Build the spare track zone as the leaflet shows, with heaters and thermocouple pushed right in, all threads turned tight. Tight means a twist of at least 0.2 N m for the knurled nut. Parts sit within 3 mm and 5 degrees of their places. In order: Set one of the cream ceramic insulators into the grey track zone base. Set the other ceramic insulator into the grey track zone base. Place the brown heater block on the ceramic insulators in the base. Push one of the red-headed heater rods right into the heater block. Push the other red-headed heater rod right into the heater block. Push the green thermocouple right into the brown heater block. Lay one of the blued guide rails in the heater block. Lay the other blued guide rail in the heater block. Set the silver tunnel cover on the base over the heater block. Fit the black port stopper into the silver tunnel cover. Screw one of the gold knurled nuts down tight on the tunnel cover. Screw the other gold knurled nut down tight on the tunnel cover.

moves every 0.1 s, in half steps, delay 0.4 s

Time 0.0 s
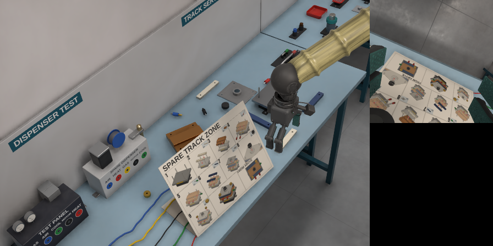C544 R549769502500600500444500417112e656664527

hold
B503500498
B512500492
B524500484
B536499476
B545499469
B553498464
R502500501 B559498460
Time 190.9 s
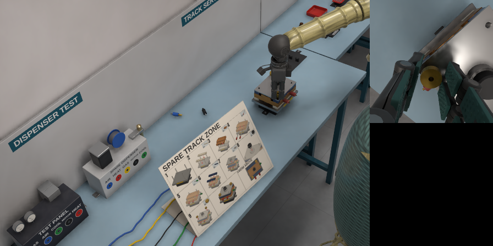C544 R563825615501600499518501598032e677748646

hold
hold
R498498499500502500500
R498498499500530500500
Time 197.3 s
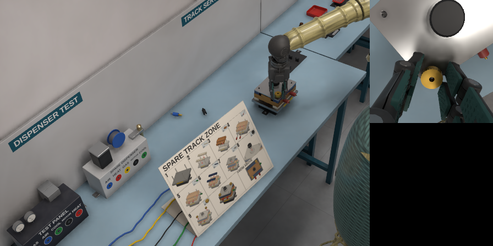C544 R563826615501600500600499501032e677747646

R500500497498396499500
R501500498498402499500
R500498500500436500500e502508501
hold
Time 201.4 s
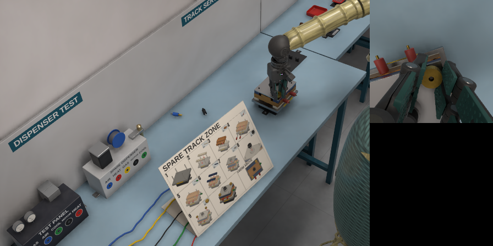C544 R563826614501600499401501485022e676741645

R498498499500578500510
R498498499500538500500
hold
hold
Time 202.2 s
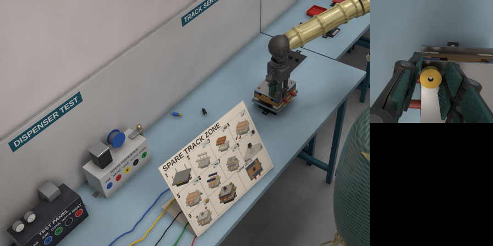C544 R563826614500600499443501582032e676739644

R498498499500398500500
R501500498500398500500
R501498498500400500500e503510503
R500500497500398500500
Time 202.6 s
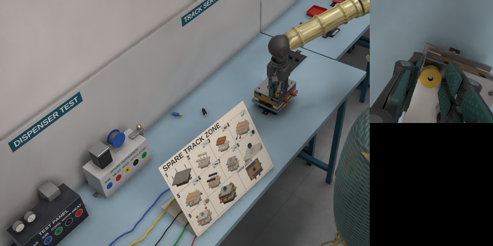C544 R563826615501600499416501554032e676739644

R500500500500398500500
R500500500500398500500e499508502
R498498499500398500500
R498500499500398500500e500510503
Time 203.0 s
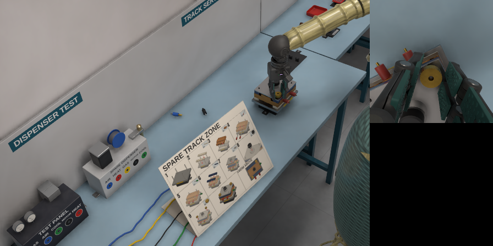C544 R563826614501600499402500481032e676741645

R498498499500398500500
R501500498500398500500
R501500498500400500500e506510502
R500498497500400500500
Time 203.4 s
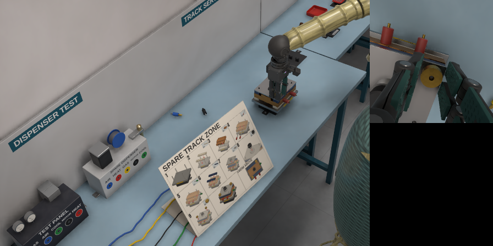C544 R563826615501600500443500418032e676743645

R498500499500398500500
R498498499500398500500e502508501
R500498500500398500500
R500500500500398500500
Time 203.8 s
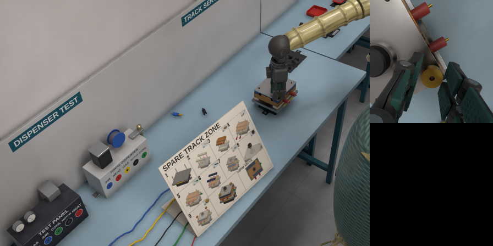C544 R563826615500600500514500401032e677744645

R498500499500398500500e503506503
R500500497500398500500
R501500498500398500500
R500498500500398500500e502506501
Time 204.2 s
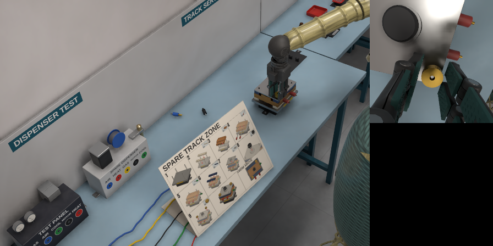C544 R563826615500600500579500439032e677746646

R498498499500400500500
R498500499500400500500
R500500497500398500500e502508501
R500498497500398500500
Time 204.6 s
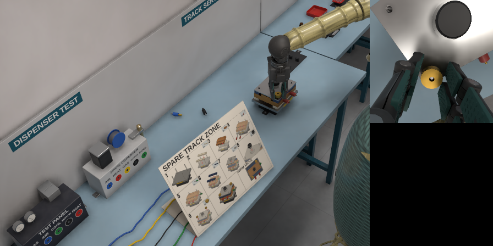C544 R563826615500600500600500501032e677747646

R500500500500400500500
R500498500500408500500e502506501
R498500499500444500500
R500500500500482500500
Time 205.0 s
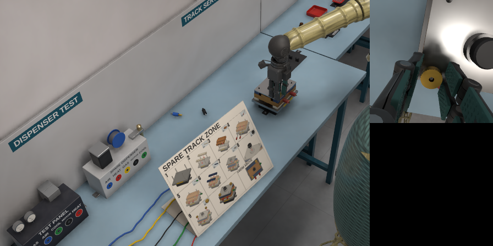C544 R563826614500600500565500576032e677748646

hold
hold
hold
hold
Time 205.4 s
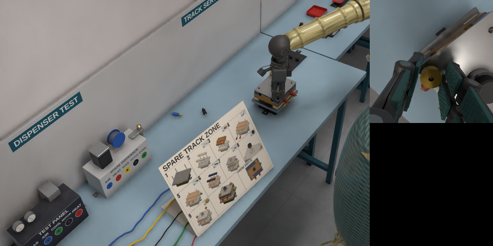C544 R563826615500600500509500600032e677749646

hold
R501500498
hold
hold
R500498497500500500486
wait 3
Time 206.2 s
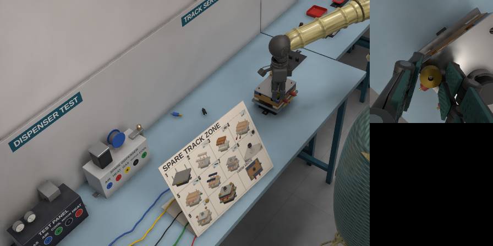C544 R564826615500600500508500600032e677749646

hold
R500500500500526500500
R500500500500566500500
R500500500500592500500e498498499
R500500500500600500500
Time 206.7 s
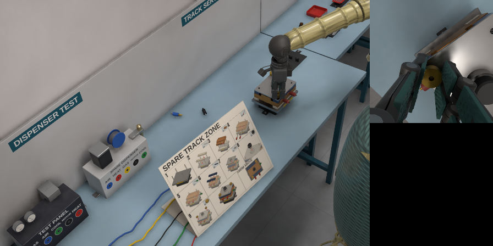C544 R564826615500600499508501600022e677749646

R500500500500602500500
R500500500500602500500e498496499
R500500500500602500500
R500500500500602500500e496498499
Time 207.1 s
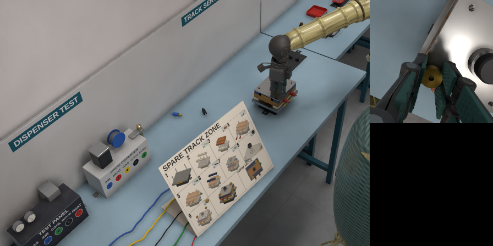C544 R564826614500600499548501588022e678748646

R500500500501602498500
R500500500500600500500e498496499
R500500500500602500500
R500500500500602500500e498494499
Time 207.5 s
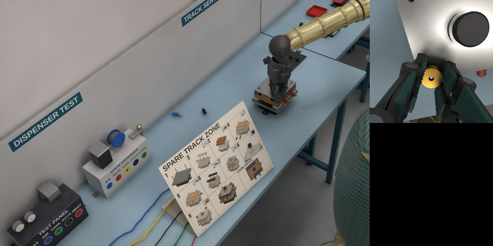C544 R564826614500600499598500521022e678747646

R500500500501602498500
R500500500501602498500e497496500
R500500500500602500500
R500500500500600500500
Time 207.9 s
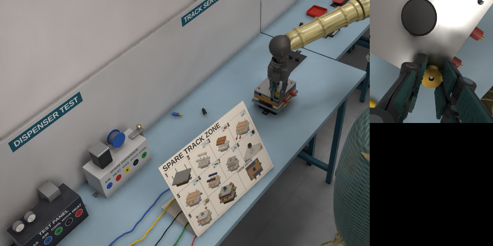C544 R564826614500600499590500456022e677746646

R500500500500602500500e498494499
R500500500500602500500
R500500500500602500500e498496499
R500500500500602500500
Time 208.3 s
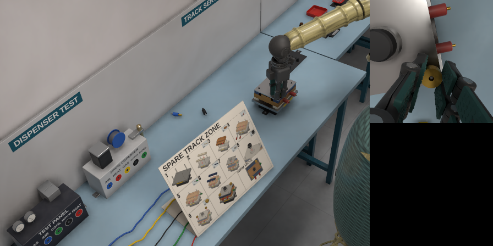C544 R564826614500600500526500403022e677745645

R500500500500602500500e498494499
R500500500500600500500
R500500500498602499500e498494499
R500500500498602499500
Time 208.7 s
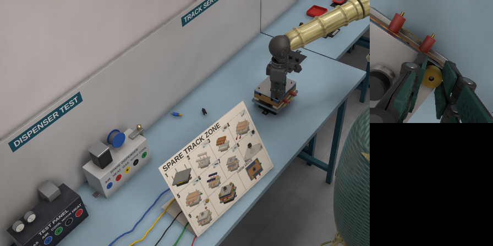C544 R564826614500600500452500412022e677744645

R500500500501602498500e500494500
R500500500501602498500
R500500500501602498500e496494499
R500500500501602498500
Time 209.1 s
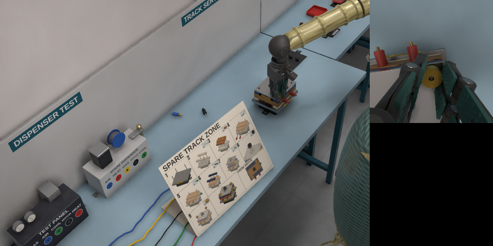C544 R563826614500600499405500470022e676742645

R500500500500602500500
R500500500500588500510e497494497
R500500500501552498500
hold
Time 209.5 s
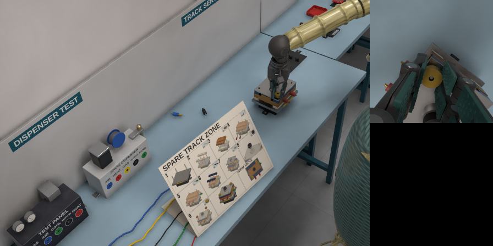C544 R563826614501600499410501544022e676741645

hold
R500498497500486500500
R500498497500448500500
R500498500500412500500e503510503
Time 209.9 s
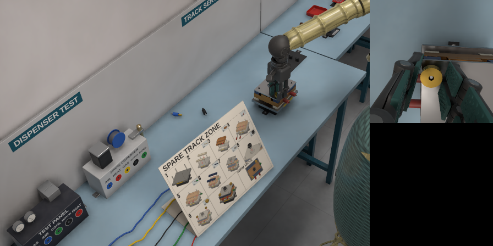C544 R564826615501600499444501583032e676739644

R500500500499398502500
R500500500499396502500e506512502
R498498499500396500500
R500500497500396500500e499508502
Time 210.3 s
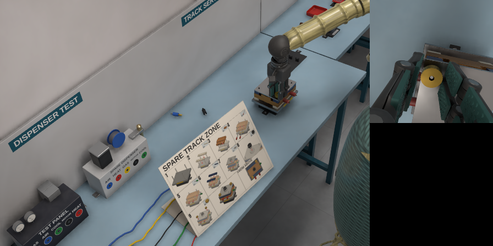C544 R564826615501600500424501565032e676739644

R500500497500396500500
R500500500500394500500e500510503
R500498500500396500500
R498500499500396500500e503510503
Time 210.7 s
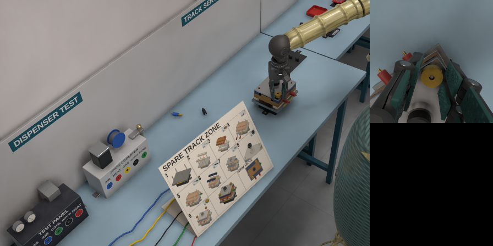C544 R564826615501600499400500493032e676741645

R500498497500394500500
R500500497500396500500
R498500499500396500500e503506503
R498500499500396500500
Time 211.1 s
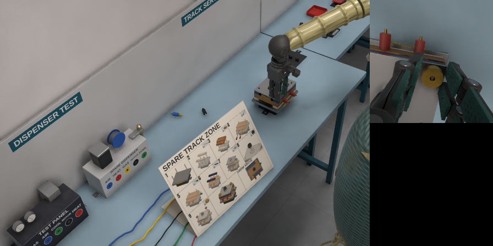C544 R564826615501600499434500425032e676743645

R500500500500396500500e503510503
R500498500500396500500
R501498498500396500500
R500500497500394500500e502508501
